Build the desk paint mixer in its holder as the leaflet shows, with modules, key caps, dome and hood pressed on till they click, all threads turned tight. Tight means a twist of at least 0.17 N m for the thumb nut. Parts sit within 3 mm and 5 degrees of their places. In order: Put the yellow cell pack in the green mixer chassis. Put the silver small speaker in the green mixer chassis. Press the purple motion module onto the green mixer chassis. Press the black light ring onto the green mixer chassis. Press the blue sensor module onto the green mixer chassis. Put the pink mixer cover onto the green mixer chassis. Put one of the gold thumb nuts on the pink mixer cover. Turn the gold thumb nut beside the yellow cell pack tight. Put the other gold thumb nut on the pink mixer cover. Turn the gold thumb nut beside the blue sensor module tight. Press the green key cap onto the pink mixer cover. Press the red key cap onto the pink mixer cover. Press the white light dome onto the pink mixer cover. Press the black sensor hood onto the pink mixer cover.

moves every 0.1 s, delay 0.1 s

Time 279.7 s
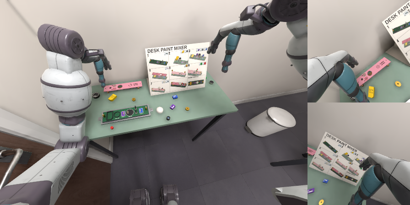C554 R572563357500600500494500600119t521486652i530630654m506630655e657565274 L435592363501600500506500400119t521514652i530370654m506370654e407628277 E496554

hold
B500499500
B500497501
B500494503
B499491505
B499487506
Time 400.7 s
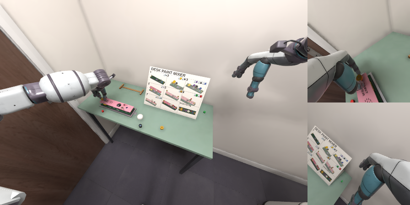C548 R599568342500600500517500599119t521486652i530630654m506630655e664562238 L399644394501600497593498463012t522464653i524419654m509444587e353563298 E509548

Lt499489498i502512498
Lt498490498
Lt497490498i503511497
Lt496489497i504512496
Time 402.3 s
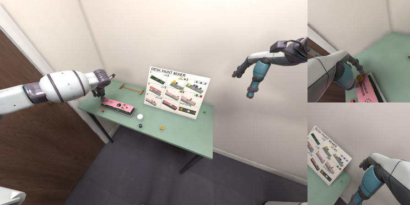C548 R599568342500600500517500599119t521486652i530630654m506630655e664562238 L399644394501600497593498463002t507457652i539425654m509444587e353563298 E509548

Lt513503499i489498499
Lt506496499i495505499
Lt502489498i500511498
Lt501488498i501512498
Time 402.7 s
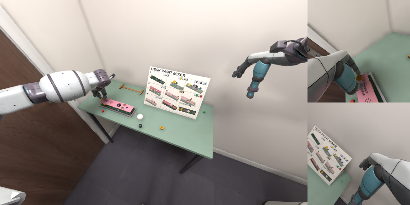C548 R599568342500600500517500599119t521486652i530630654m506630655e664562238 L399644394501600497593498463010t523463652i524420654m509444587e353563298 E509548

Lt498490498i502511498
Lt497490498
Lt496490497i504511497
Lt495489498i505512497
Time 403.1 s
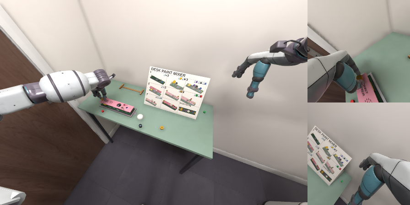C548 R599568342500600500517500599119t521486652i530630654m506630655e664562238 L399644394501600497593498463006t522460652i524422654m509444587e353563298 E509548

Lt495488498i506513497
Lt495486498i505513497
Lt497485498i504514497
Lt498485498i502513497
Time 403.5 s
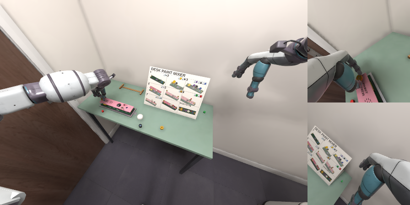C548 R599568342500600500517500599119t521486652i530630654m506630655e664562238 L399644394501600497593498463004t515459653i532425655m509444587e353563298 E509548

Li501512497
Lt496498499i503501499
Lt495501499i505498499
Lt497503500i503496500
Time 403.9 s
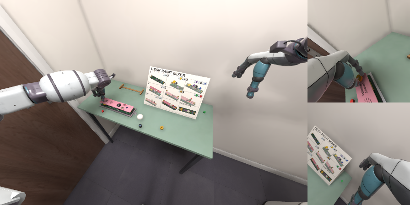C548 R599568342500600500517500599119t521486652i530630654m506630655e664562238 L400644394501600497593498463000t508454653i537430654m509444587e353563298 E509548

Lt502506500i497493500
Lt511509500i490492500
Lt516508500i484492500
Lt515505499i488496500
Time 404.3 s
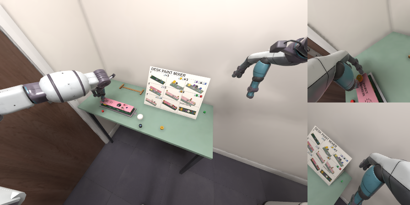C548 R600568342500600500517500599119t521486652i530630654m506630655e664562238 L399644394501600497593498463005t509459653i536423654m509444587e353563298 E509548

Lt509498499i493502500
Lt504492499i499509499
Lt501488498i501513498
Lt498490498
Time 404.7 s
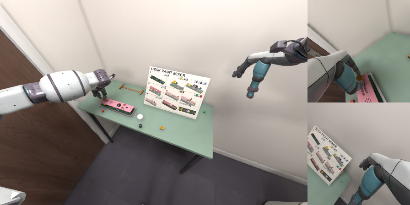C548 R599568342500600500517500599119t521486652i530630654m506630655e664562238 L399644394501600497593498463008t524461652i524420654m509444587e353563298 E509548

Li502511497
Lt496490498i503512497
Lt496489498i505512497
Lt495488498i505512497
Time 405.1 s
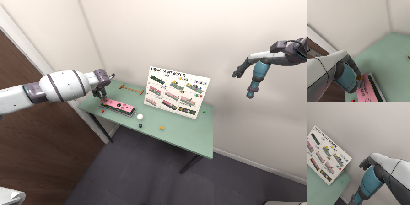C548 R599568342500600500517500599119t521486652i530630654m506630655e664562238 L399644394501600497593498463006t521460652i525422654m509444587e353563298 E509548

Lt496487498i505513497
Lt497486498i504514497
Lt498486498i503514497
Lt500486498
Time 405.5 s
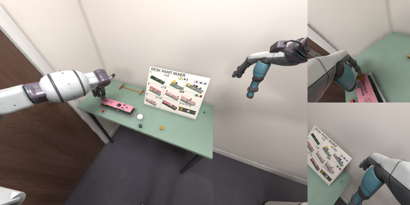C548 R599568342500600500517500599119t521486652i530630654m506630655e664562238 L399644394501600497593498463002t513457653i533425655m509444587e353563298 E509548

Lt496497499i503503499
Lt495500499i504500499
Li505498499
Lt500504500i500495500
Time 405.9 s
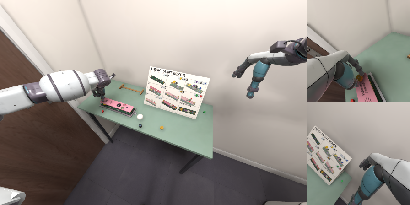C548 R599568342500600500517500599119t521486652i530630654m506630655e664562238 L399644394501600497593498463000t506455652i538429654m509444587e353563298 E509548

Lt508508500i493492500
Lt515509500i486492500
Lt516507500i485494500
Lt511501500i490499500
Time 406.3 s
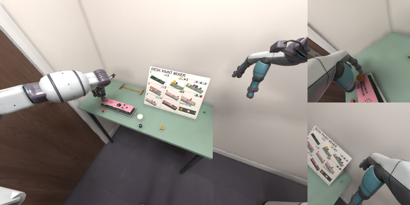C548 R599568342500600500517500599119t521486652i530630654m506630655e664562238 L399644394501600497593498463008t512461652i533421654m509444587e353563298 E509548

Lt506494499i497506499
Lt502489498i501512498
Lt499489498i502513498
Lt498490498
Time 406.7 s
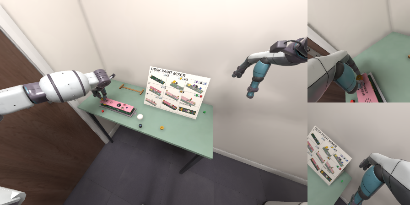C548 R599568342500600500517500599119t521486652i530630654m506630655e664562238 L399644394501600497593498463007t523461652i524421654m509444587e353563298 E509548

Lt497490498i502511497
Lt497489497i504511496
Lt496488497i506512496
Lt495487498i506512497
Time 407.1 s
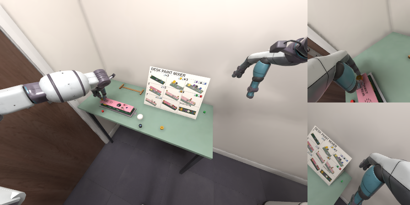C548 R599568342500600500517500599119t521486652i530630654m506630655e664562238 L399644394501600497593498463006t521460653i525422654m509444587e353563298 E509548

Lt495486498i505513497
Lt497485498i503514497
Lt499485498i502514497
Lt496496499i503504499
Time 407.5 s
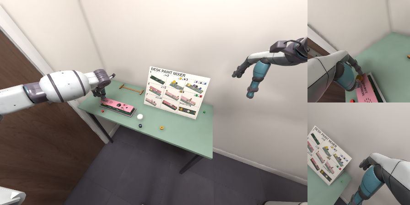C548 R599568342500600500517500599119t521486652i530630654m506630655e664562238 L400644394501600497593498463001t512457653i534426654m509444587e353563298 E509548

Lt496498499i504501499
Lt495501499i504498499
Lt498502500i502497500
Lt504506500i496493500
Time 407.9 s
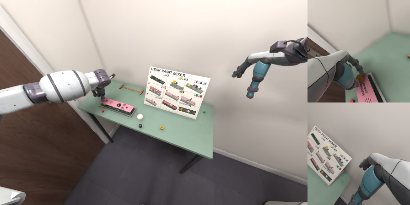C548 R599568342500600500517500599119t521486652i530630654m506630655e664562238 L399644394501600497593498463000t506455652i539428654m509444587e353563298 E509548

Lt512509500i488492500
Lt516508500i484493500
Lt514504500i488497500
Lt508497499i495504500
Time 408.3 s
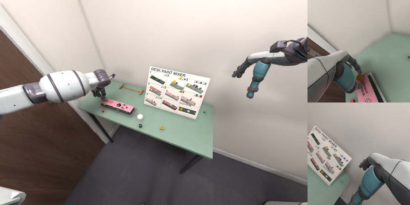C548 R599568342500600500517500599119t521486652i530630654m506630655e664562238 L399644394501600497593498463010t516462652i529420654m509444587e353563298 E509548

Lt504491498i500510499
Lt501488498i501513498
Lt498490498
Lt497490498i502511497
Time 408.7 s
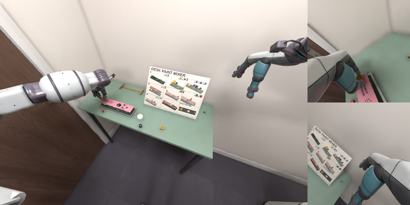C548 R599568342500600500517500599119t521486652i530630654m506630655e664562238 L399644394501600497593498463007t524460652i524422654m509444587e353563298 E509548

Lt496490498i504512497
Lt496489498i505512497
Lt496488498i506513497
Lt496487497i505513496
